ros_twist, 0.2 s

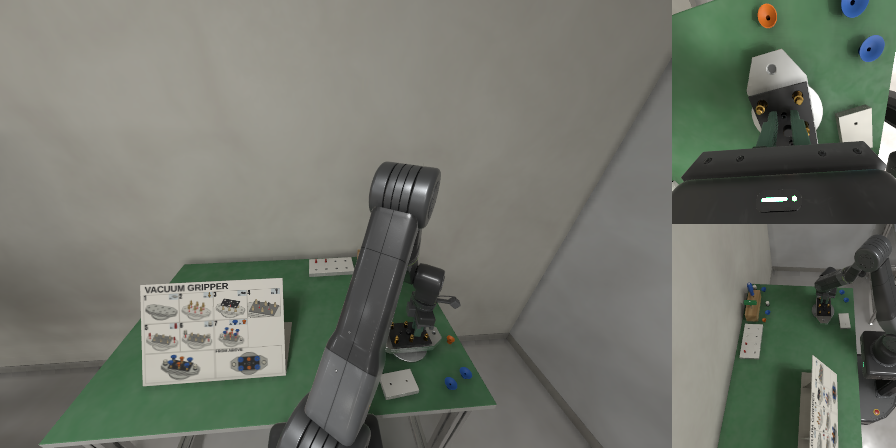R 385 -320 922, 0 0 -100, -99 16 0, 18. Base. Camera -78 -10 1601, 87 -7 -49, -8 -100 0

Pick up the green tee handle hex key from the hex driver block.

twist: {linear: {x: 0.020, y: 0.014, z: 0.095}, angular: {x: 0.01, y: 0.01, z: 0.04}}
gripper: {position: 0.018}
cmd_vel: {linear: {x: 0.000, y: 0.000}, angular: {z: 0.00}}
